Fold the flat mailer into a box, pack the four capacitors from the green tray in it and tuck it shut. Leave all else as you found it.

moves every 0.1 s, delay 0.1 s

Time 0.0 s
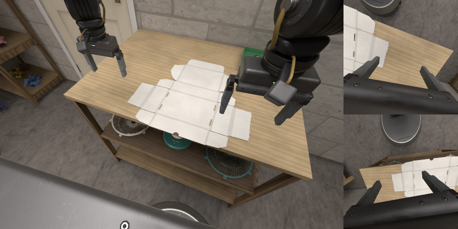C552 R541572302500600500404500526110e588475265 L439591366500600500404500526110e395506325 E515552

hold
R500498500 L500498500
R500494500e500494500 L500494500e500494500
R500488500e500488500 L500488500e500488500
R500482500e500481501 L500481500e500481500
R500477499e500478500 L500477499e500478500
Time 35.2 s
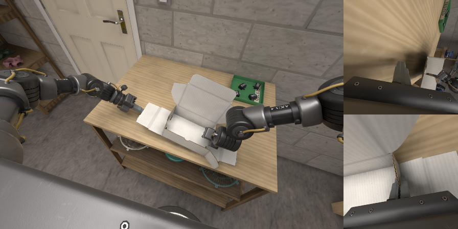C552 R542665340498586551590524464002e594565305 L463661374576565495562426475000e386577329 E515552

R500505500496501493500 L535501485
R500505500495500490500 L523499491
R500506500495500490500 L514500494
R500506500494500490500 L512496496501500500500
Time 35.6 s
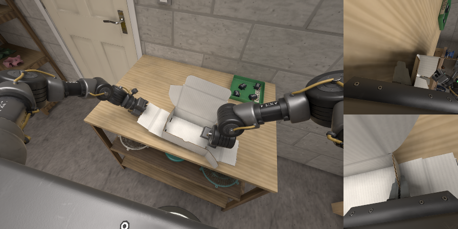C552 R543665340507588548592513463002e588564308 L476662369576565495562426475000e390579331 E515552

R500507500494500490500 L514491495502499500500
L517487495503496499500
L519486493505493498514
R501506499497500500500 L519490493507491497500
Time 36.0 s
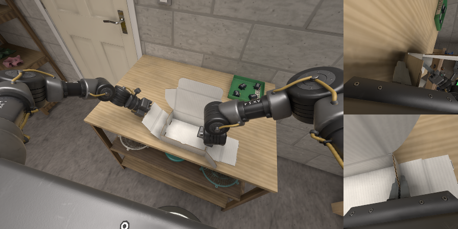C552 R542665341517588545593501462002e578564310 L482658367577564500562426475000e390579330 E515552

R501506499497500500500 L518495494509490496534
L513501496508490496500
L506501499508490496539
L500490501507492497500
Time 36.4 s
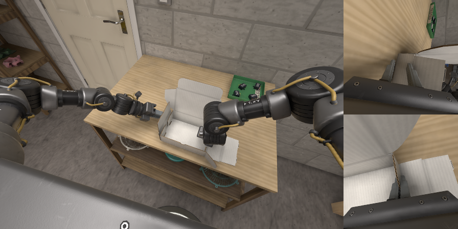C552 R542665341517588545593501462002e578564310 L487656364578560518562426475039e386582327 E515552

L497479502505494498512
L505479500503497498500
L514490495501499499500
L520500492
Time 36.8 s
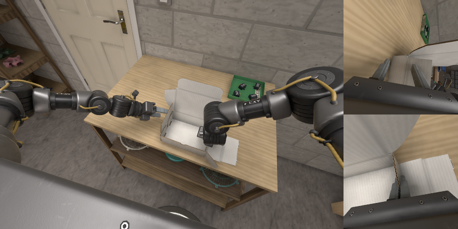C552 R542665341517588544593501462002e578564310 L488650364578556527562426475058e382582324 E515552

L522503492500500501494
L522505492502500507500
L520508493505501514494e526495518
L514509496507501518500
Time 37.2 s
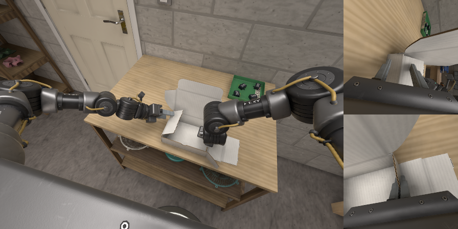C552 R543665341518588544592500462002e578564310 L495651361575560529566430474047e386584326 E515552

L507510498507501519496
L501511500507500520500
L499512501508500520500
L499516500507500520500
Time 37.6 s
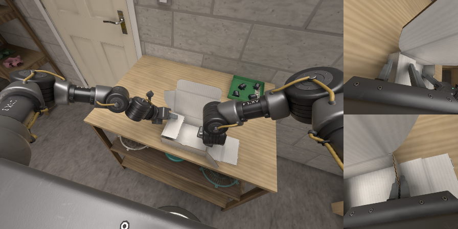C552 R543665341518588544593500462002e577564311 L497653361558573536581451467044e395581333 E515552

L500521500507500521500
L500528500505501523500
L501535500503502525497
L500543499501502526500e563502514
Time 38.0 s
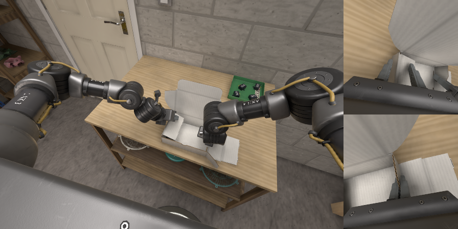C552 R543666342518588544592500462002e578565312 L498654362541580545590475463044e408577340 E515552

L497545501501501526500e564506510
L499517505502499516500e543500506
L497506502501499508460
L495502503501499502500
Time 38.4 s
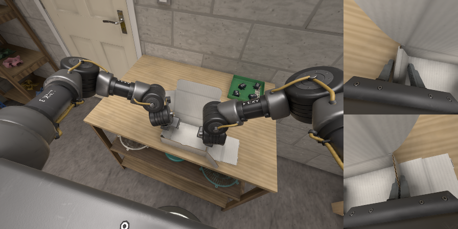C552 R542665341518588544593500462002e577564311 L497665361519587545593499462034e427578343 E515552

L494499503502500500500
L495498502
L496497502
L497497502
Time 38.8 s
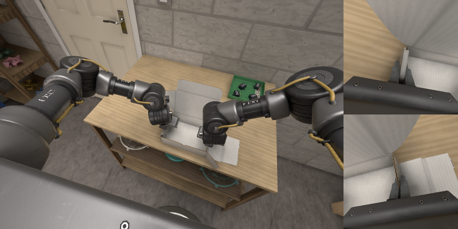C552 R542665340518588544592500462002e577564310 L495664361517588545593500464009e427577343 E515552

hold
L498498502
hold
hold
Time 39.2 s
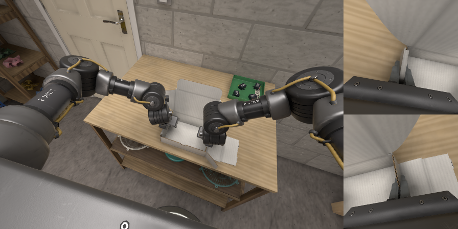C552 R542665340517588544593501463002e577564310 L494664362516588545593501464009e427577343 E515552

hold
R501502500498500500528 L500501502507502496507
R501499500 L500503503510502495500
L499505502510502495500
L499509502
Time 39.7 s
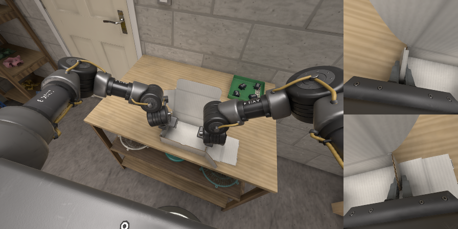C552 R542665340517589543593500463016e577564310 L494664362519585549593500463009e425578343 E515552

L498513501
L498514501
R499500501 L498513500
hold
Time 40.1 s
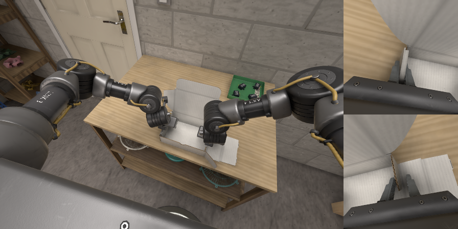C552 R542665341517589543593500463030e577564311 L494665363519585549593500464009e423579343 E515552

hold
hold
hold
hold
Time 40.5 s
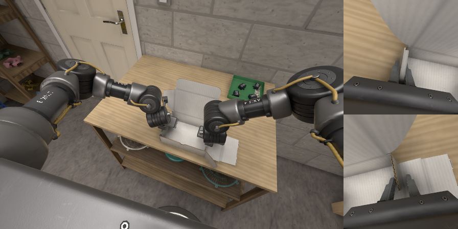C552 R542665340517589543593500463030e577563311 L494665363519585549593500464009e423579343 E515552

hold
hold
hold
R499501503
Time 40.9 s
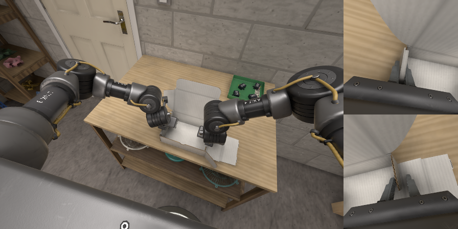C552 R542665340517589543593500463030e577563311 L494665363520585549593500463009e423579343 E515552

hold
hold
hold
hold
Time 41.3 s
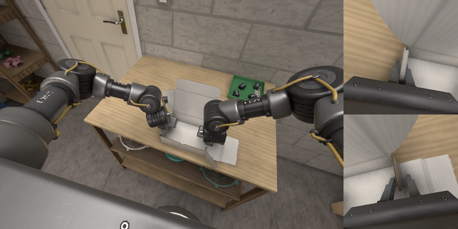C552 R542665341517589543593500463030e577563311 L494665363520585549593500463009e423579343 E515552

L499513500506501498509
L499514500
L498515500
L498516500
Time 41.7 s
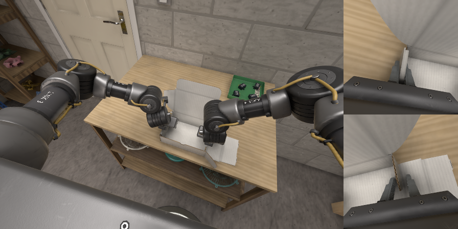C552 R542665341517589543593500463030e577563311 L494665363519585549593500464009e424579343 E515552

hold
hold
hold
hold
hold
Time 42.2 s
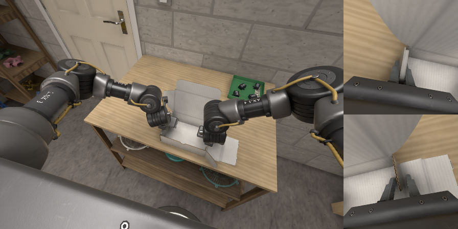C552 R542665341517589543593500463030e577563311 L494665363519585548593499464010e424579343 E515552

R500489498 L499512501506501499500
R500475492499500501500e503477501 L499509501504501499500
R498463482498499504500 L500506502503501499500
R495459473496498508497 L500503502502500499500
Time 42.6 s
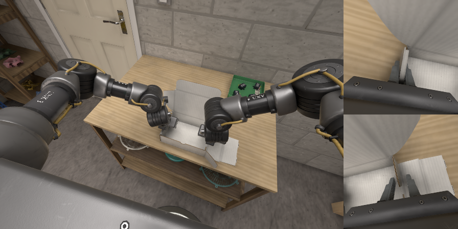C552 R542658338516589542593501463030e578559311 L494665362519586548593500464010e424578343 E515552

R490464461494498511500 L500502502
R485475451493497513497
R480489444493497513500
R479501444493497513497e511510496
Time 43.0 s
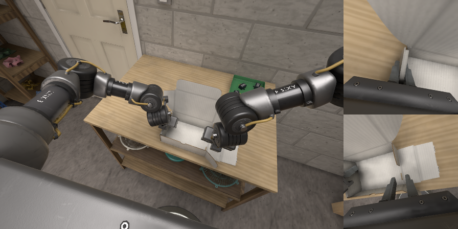C552 R538645321501593536593513466025e587548309 L494664362519586548593500463010e425578342 E515552

R481517453493497514500e519526494
R488531467493497514497
R497544486493497514500
R507549501493497513497
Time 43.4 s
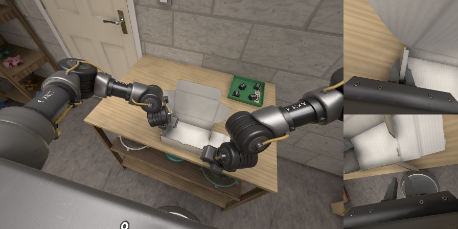C552 R531653305482595527591527468019e595558306 L495665362519586548593500464010e425578342 E515552

R518536510496498509500
R525516513499499504497
R524504518503500500500
R521501524505500498497
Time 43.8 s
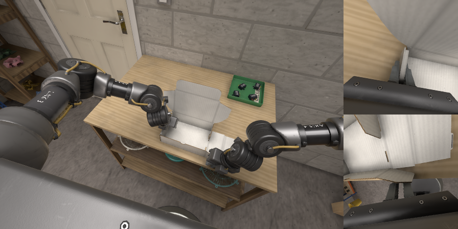C552 R538664308472593522588534468013e613574293 L494665362519586548593500463010e424578342 E515552

R514501530506500498500e505494498
R506500534505500498497e496494505
R494500534502500499500
R483500531497500501497
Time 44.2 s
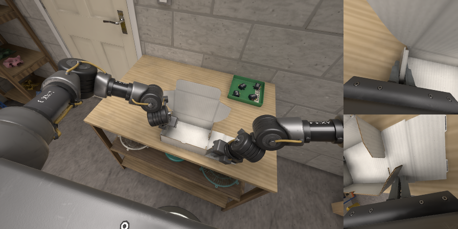C552 R542664320475592529589534471004e616571292 L494665363518586548594500465010e425578342 E515552

R477500523493500503500
R476500515490500504500
R476500506488501505500
R475500500488501505500
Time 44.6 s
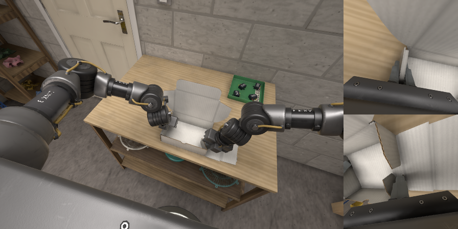C552 R534664328471594519588534467000e608571297 L494665362518586548593500464010e425578342 E515552

R477500494489500505500
R481501492492500503500
R488501493495500502500
hold
